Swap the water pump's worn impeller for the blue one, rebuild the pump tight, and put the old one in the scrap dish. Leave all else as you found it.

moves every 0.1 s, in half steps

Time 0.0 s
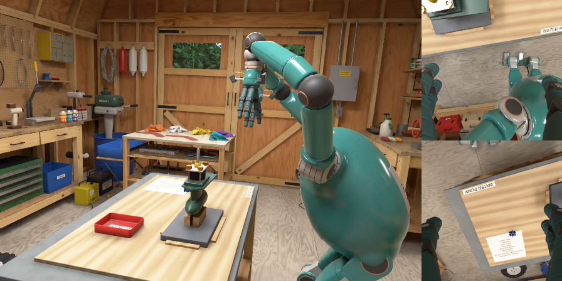C510 R547535577500600499457500410126t500425646i512574647m488574647e587500637 L536519516499600500543500590126t500575645i512426647m488426647e573499463

hold
R502494499e492506501 L502494499
R502480499501500502500e478512500 L504480499e506482498
R502464499e473506497 L504464499501500502500e505466496
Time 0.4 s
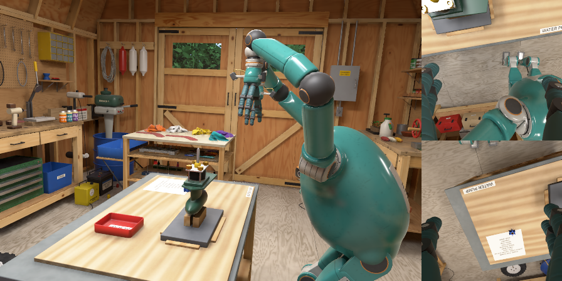C510 R548532577499600500457499410126t500425646i512574647m488574647e585501637 L536516516499600500543500590126t500575645i512426647m488426647e573497463

R504450499501500502500e479494491 L504450499e505456496
R504440499501500502500e485484484 L505442496501500502500e506450500
R502448499e494476485 L505450496501500502500e510450498
R501454497e506462489 L504454499e514450497
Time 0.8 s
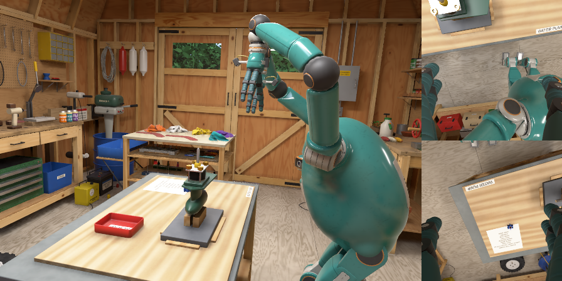C510 R549520577498600500457499410126t500425646i512574647m488574647e582498634 L537504515497600501543500590126t500575645i512426647m488426647e575487463

R502460499e514458491 L502460499e514450497
R502460499501500502500e516458492 L500460500e516446498
R500460500e517458489 L500462500e522442500
R498464501500500500500e520462486 L496464501e525440503
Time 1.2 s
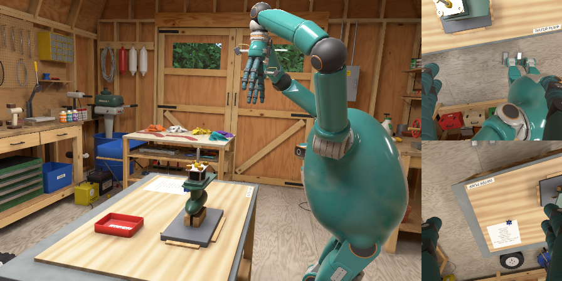C510 R549510577497600500457499410126t500425646i512574647m488574647e586489632 L538495515497600501543500590126t500575645i512426647m488426647e579475463

R494480502499500496500e521470488 L493476503501500497500e524442508
R489498504499500496500e512486493 L488496507499500496500e511464511
R490508506499500496500 L490508506
hold
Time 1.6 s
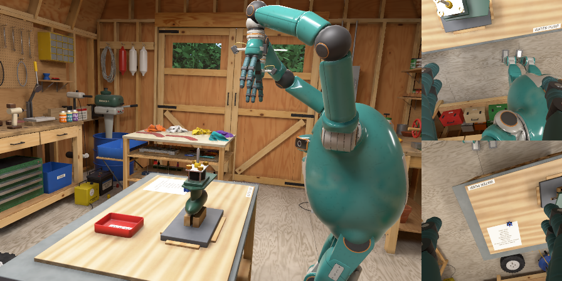C510 R547511578501600499456500410126t500425646i512574647m488574647e588485630 L535495516500600499543501590126t500575645i512426647m488426647e581467465

hold
R505492496
L503496497
hold
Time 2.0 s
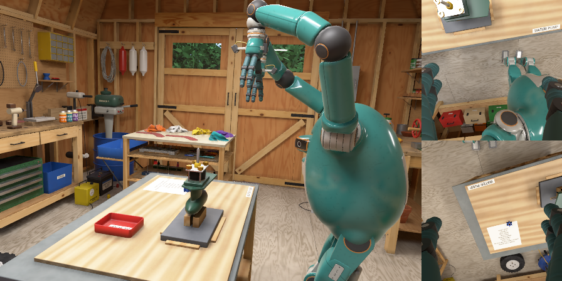C510 R548510577500600500457500410126t500425646i512574647m488574647e588485630 L536494516499600500543500590126t500575645i512426647m488426647e581467465

R494502500501502502500
R487508501500504506500
R482514503502504510500
R476518505501506513500
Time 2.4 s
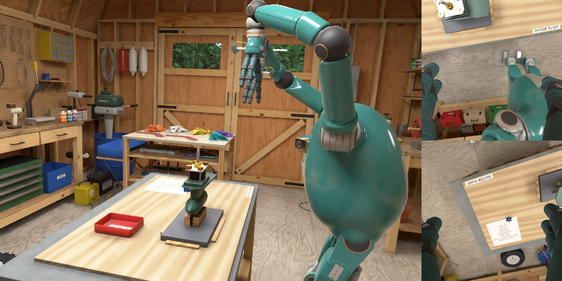C510 R544512578495600500454498411126t500425646i512574647m488574647e588486631 L535494516499600500543500590126t500575645i512426647m488426647e581467465

R467524504500508517500
R458530508502508521500
R452534508502508523500
R447536507502508527500
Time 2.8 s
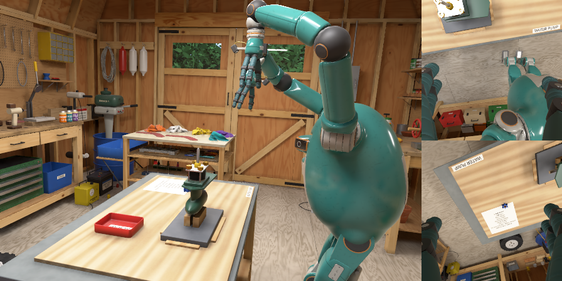C510 R534519579480598502450491414126t500425646i512574647m488574647e587489634 L535494516499600500543500590126t500575645i512426647m488426647e581467465

R442538510501508532500
R439540508500506534500
R438540507499502537500
R438540505498498539500
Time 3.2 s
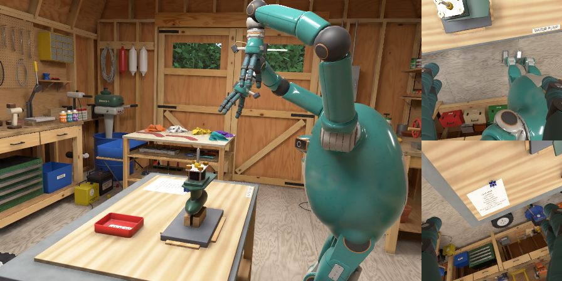C510 R520528581455589502451478416126t500425646i512574647m488574647e586495639 L535494516499600500543500590126t500575645i512426647m488426647e581467465

R440538500497494542500e501530532
R444534489496488545500e506524532
R453528479491484544500e507528534
R465516471484480542500e508532538
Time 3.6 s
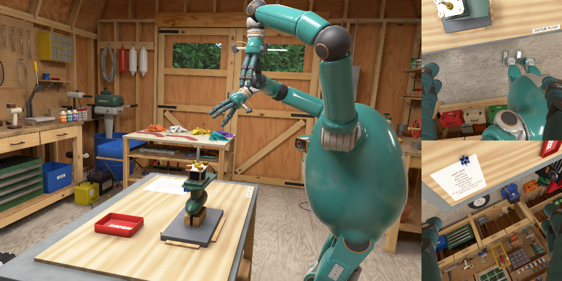C510 R508535577430571492469460414126t500425646i512574647m488574647e586501645 L536494516499600500543500590126t500575645i512426647m488426647e581467465

R476498464477478541500e512526538
R487478460470476539500e517516538
R494456457467472536500e518510536
R498436456467470536500e519504531
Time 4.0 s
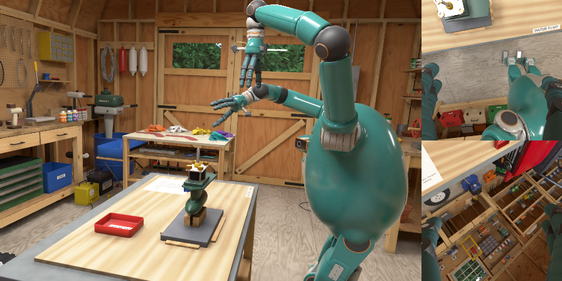C510 R506527567417544464500436423126t500425646i512574647m488574647e589505653 L535494516499600500543500590126t500575645i512426647m488426647e581467465

R499414460468468538500e518496525
R505402462473466540500e519492521
R514400463482462541500e517492517
R525400465489458543500e516488513
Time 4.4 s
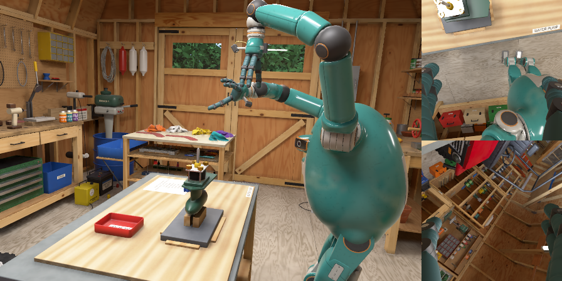C510 R508506558423511437539430441126t500425646i512574647m488574647e593503658 L536493516499600500543500590126t500575645i512426647m488426647e581467465

R537416469495456543500e514490514
R549434471504454537500e513490512
R556452474513454534500
R565472479518454530500e514488509
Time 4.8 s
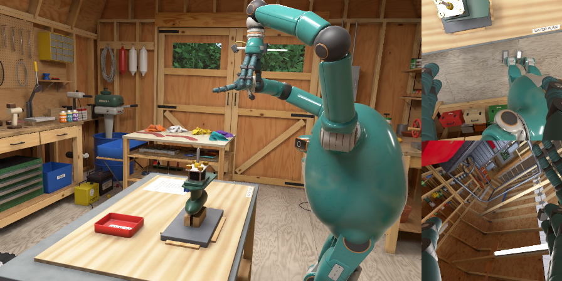C510 R519492552448496415573447457126t500425646i512574647m488574647e596500660 L535494516499600500543500590126t500575645i512426647m488426647e581467465

R567498489526454522500e515490511
R564522499534458517500e514488509
R558538512539462513500e516488509
R551552526544466509500e516488509
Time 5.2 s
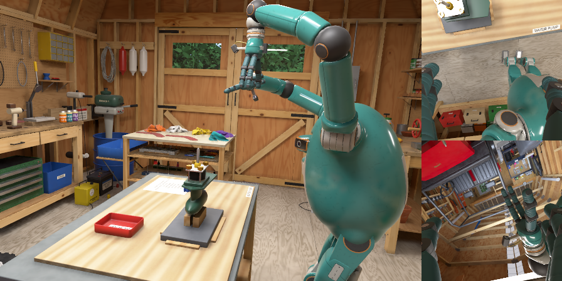C510 R534499553475515404589466471126t500425646i512574647m488574647e600498663 L535493516499600500543500590126t500575645i512426647m488426647e581467465

R543562539549472505500e514488508
R535572553551476500500e514490508
R529570564554482496500e513488506
R522566575556488496500e515486505
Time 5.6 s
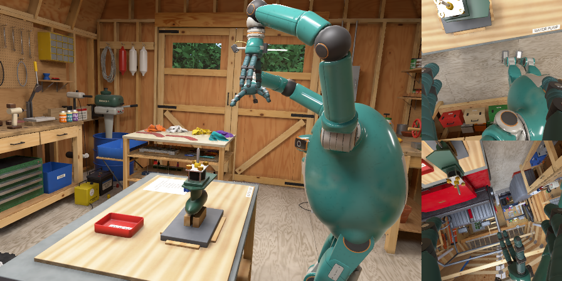C510 R541514566489551415594477474126t500425646i512574647m488574647e603495665 L535494516499600500543500590126t500575645i512426647m488426647e581467465

R516568586555494492500e513488506
R511558594555498492500e515486505
R508552600554502490500e512490504
R507540602551506489500e512490504
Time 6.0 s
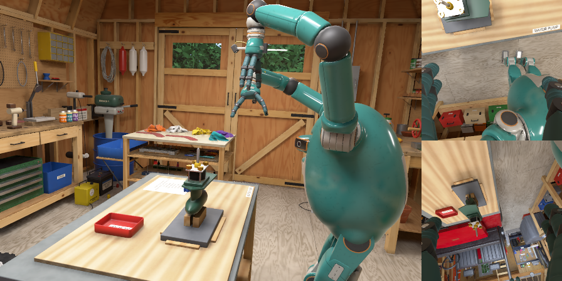C510 R543527588494581441593483466126t500425646i512574647m488574647e606493666 L536493516499600500543500590126t500575645i512426647m488426647e581467465

R508532600547510488500e512490504
R508526598545512489500e510494505
R508514593541514491500e510492503
R510510586538514492500e507492502
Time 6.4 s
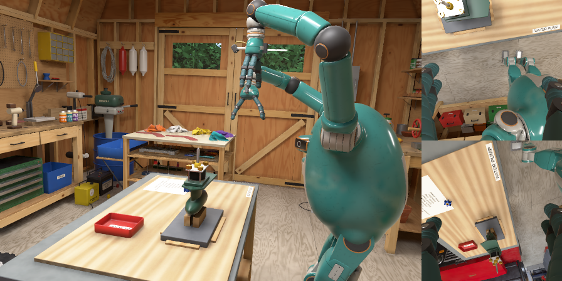C510 R544533610496595470588489453126t500425646i512574647m488574647e608492668 L535494516499600500543500590126t500575645i512426647m488426647e581467465

R509506580533514492500e507494502
R509500569529514493500e506492500
R510498558526512494500e504494500
R509498550521510494500e503498501
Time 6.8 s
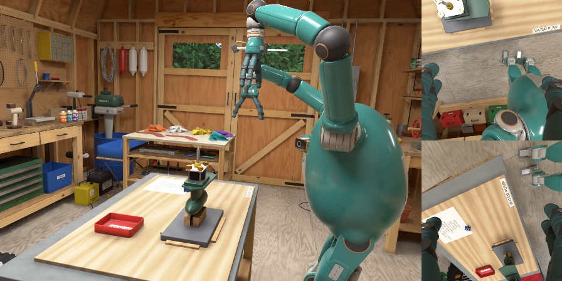C510 R546533626498600491582496443126t500425646i512574647m488574647e610491668 L535494516499600500543500590126t500575645i512426647m488426647e581467465

R507496540518508495500e502498499
R505494530514508497500e504496499
R505498519510506498500e502498499
R502502510
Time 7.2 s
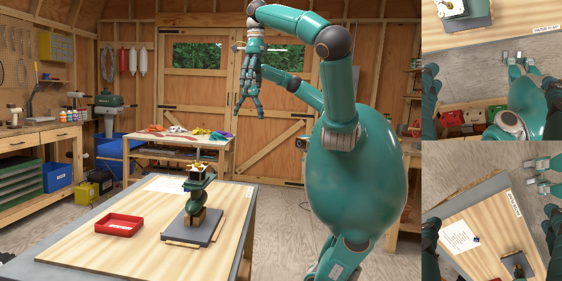C510 R547532632500600500579500439126t500425646i512574647m488574647e611490668 L536494516499600500543500590126t500575645i512426647m488426647e581467465

hold
R500500500
hold
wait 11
B500502501
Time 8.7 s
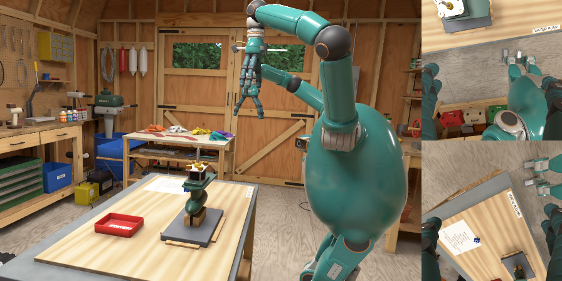C510 R547532632500600500579500439126t500425646i512574647m488574647e611490668 L536494516499600500543500590126t500575645i512426647m488426647e581467465

B501506503
B501510506
B501513508
B502516509
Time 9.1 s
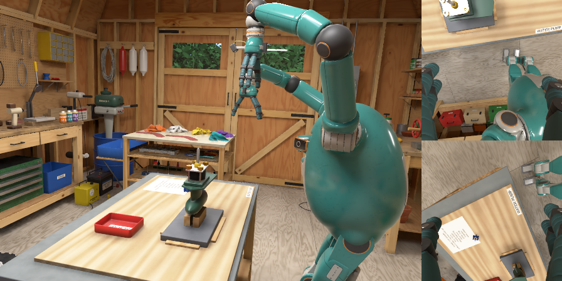C510 R544532627500600500580500441126t500425646i512574647m488574647e607490665 L534494511499600500542501591126t500575645i512426647m488426647e581467461

B502518511
B502521513
B502524515
B503527516
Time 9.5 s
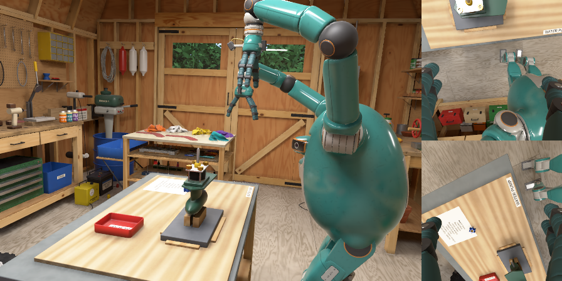C510 R537532616500600500583500444126t500425646i512574647m488574647e598490656 L531494500499600500538501592126t500575645i512426647m488426647e580467451

B503530517
B503532518
L500500500 B503533520
B504535521
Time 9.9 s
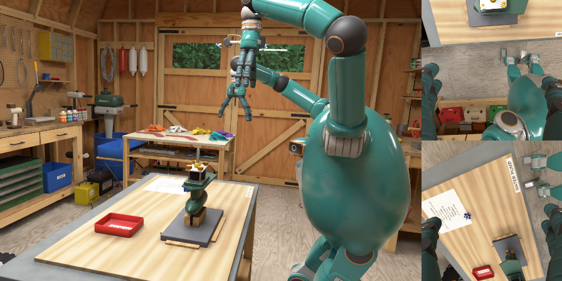C510 R527532598500600500586500448126t500425646i512574647m488574647e586490641 L528494481499600500533501594126t500575645i512426647m488426647e579467436

B504536522
B504538522
B503538523
B503539523
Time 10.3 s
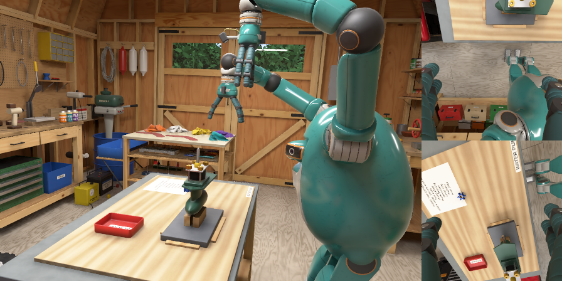C510 R516532576500600500589500454126t500425646i512574647m488574647e572490623 L524494460499600500526500596126t500575645i512426647m488426647e579467418

B504539523
B504539523
B504539523
B504539523
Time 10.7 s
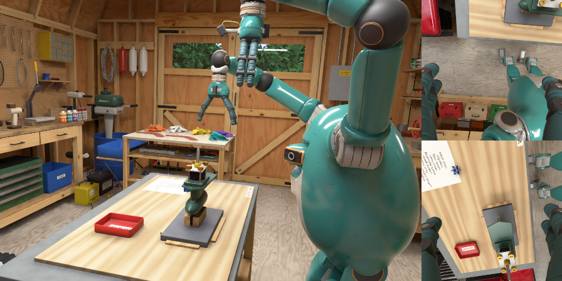C510 R506532553500600500592500461126t500425646i512574647m488574647e559490604 L523494437499600500520500598126t500575645i512426647m488426647e580467399

B503538523
B503536522
B503534520
B503533519
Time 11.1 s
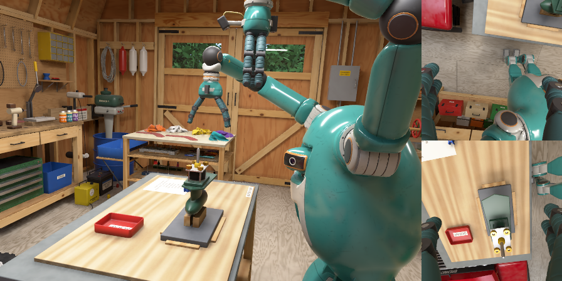C510 R499532530500600500594500467126t500425646i512574647m488574647e548490584 L523494416499600500513500599126t500575645i512426647m488426647e583467382

B503531518
B503529517
B503526516
B503523515
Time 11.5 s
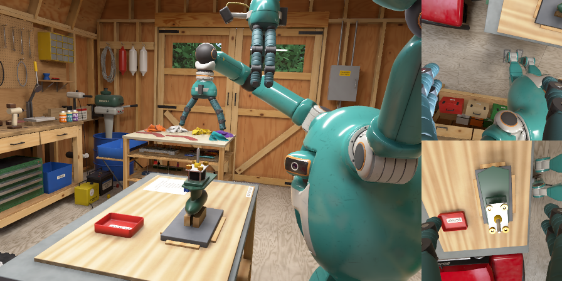C510 R493532511500600500596500472126t500425646i512574647m488574647e540490568 L524494399499600500508500600126t500575645i512426647m488426647e585467368

B502521513
B502518510
B502515508
B501512507
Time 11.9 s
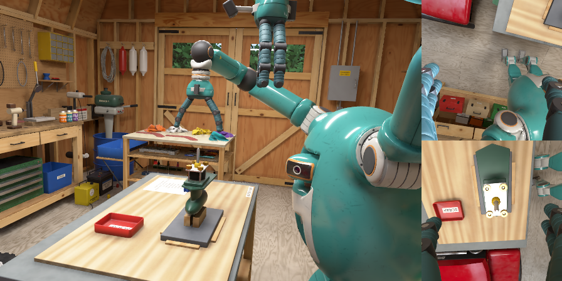C510 R491532500500600500597500475126t500425646i512574647m488574647e535490558 L525494388499600500505500600126t500575645i512426647m488426647e587467359

B501508505
B501505503
hold
hold
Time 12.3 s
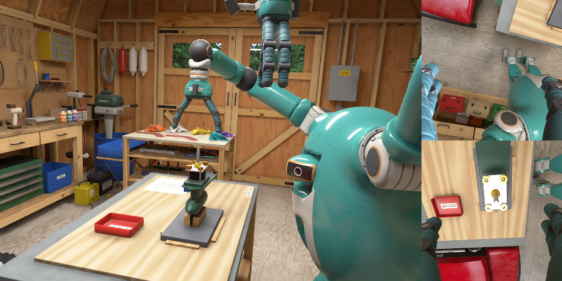C510 R490532496500600500597500476126t500425646i512574647m488574647e534490555 L526494385499600500503500600126t500575645i512426647m488426647e588467357

hold
hold
hold
R499502498t500501500i500499500m500499500
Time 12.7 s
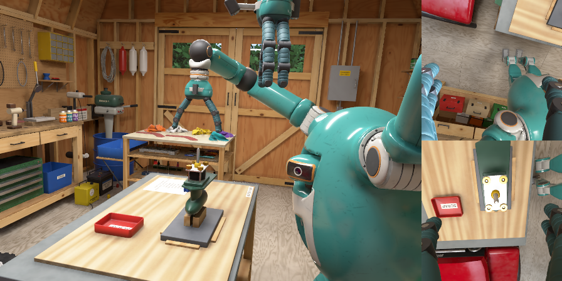C510 R490532496500600500597500476126t500425646i512574647m488574647e534490555 L526494385499600500503501600126t500575645i512426647m488426647e588467357

R500510494t500509500i500491500m500491500
R501518491t500512500i500488500m500488500
R500522494t500511500i500489500m500489500
R500522496t500508499i500490499m500490499
